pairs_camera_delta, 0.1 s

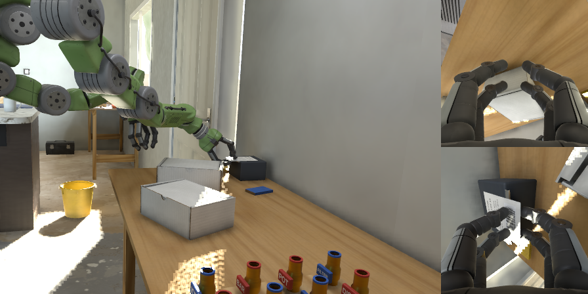R 37 44 1473, 68 63 37, -64 76 -10, 14, tips 18 -15 147, 18 15 147, -18 16 146, -18 -15 147. L -280 -5 1400, 17 98 5, 49 -13 86, 20, tips 18 18 147, 18 -18 147, -18 -18 147, -18 18 147. Base. Camera 372, 6 -98 -17

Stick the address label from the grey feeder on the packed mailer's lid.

R: position x=+2 y=-5 z=-1 rotation rx=+0.0 ry=-0.1 rz=+0.0 grip=-9 thumb thumb_x=+0 thumb_y=+5 thumb_z=+0 index index_x=+0 index_y=-5 index_z=+0 middle middle_x=+0 middle_y=-4 middle_z=+0 ring ring_x=+0 ring_y=+5 ring_z=+0 | L: position x=-1 y=+0 z=+0 grip=+1 thumb thumb_x=-1 thumb_y=+0 thumb_z=+0 index index_x=+0 index_y=+0 index_z=+1 middle middle_x=+0 middle_y=+0 middle_z=+0 ring ring_x=+0 ring_y=+0 ring_z=+0 | base forward=+0 left=+0 turn_left=+0.0
